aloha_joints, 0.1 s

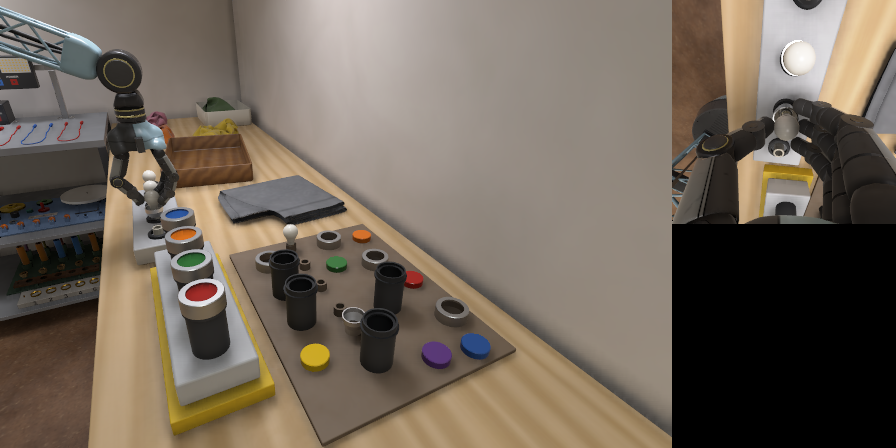R joints -48 72 -72 113 -100 -66 171, 662 -20 913, 0 0 -100, 62 -78 0, 30, tips 0 -25 176, 30 20 177, 0 28 179, -30 21 177. Torso joints 584. Camera -123 -554 1279, 88 9 -46, 11 -99 2
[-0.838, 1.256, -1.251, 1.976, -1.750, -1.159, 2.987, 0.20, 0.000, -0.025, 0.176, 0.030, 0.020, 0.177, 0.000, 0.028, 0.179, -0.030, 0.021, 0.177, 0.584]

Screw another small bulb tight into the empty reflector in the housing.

[-0.839, 1.255, -1.251, 1.980, -1.751, -1.159, 2.984, 0.10, 0.000, -0.024, 0.176, 0.030, 0.022, 0.178, 0.000, 0.021, 0.177, -0.030, 0.023, 0.178, 0.584]
